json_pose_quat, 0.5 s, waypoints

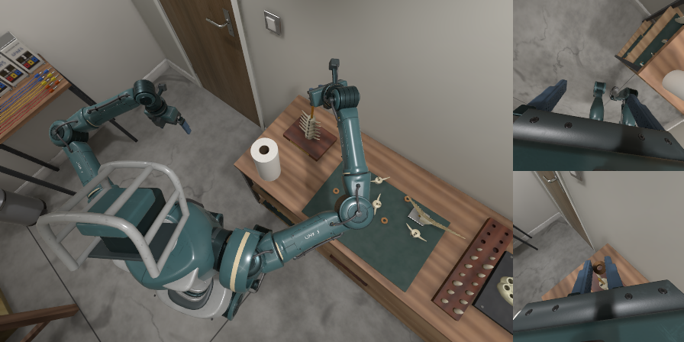R 641 -281 322, 61 44 -66, 58 -81 -1, 23. L 418 215 252, 0 0 -100, 0 -100 0, 110. Base. Camera 63 -352 1032, 31 24 -92, 30 -94 -14
{"right": {"position": [0.641, -0.281, 0.322], "rotation": [0.129, -0.867, -0.278, -0.392], "gripper": 0.023}, "left": {"position": [0.418, 0.215, 0.252], "rotation": [0.000, 1.000, 0.000, 0.000], "gripper": 0.110}, "base": [0.000, 0.000, 0.000]}

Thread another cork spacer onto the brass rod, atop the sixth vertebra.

{"right": {"position": [0.650, -0.275, 0.290], "rotation": [0.129, -0.867, -0.278, -0.393], "gripper": 0.017}, "left": {"position": [0.418, 0.214, 0.252]}}
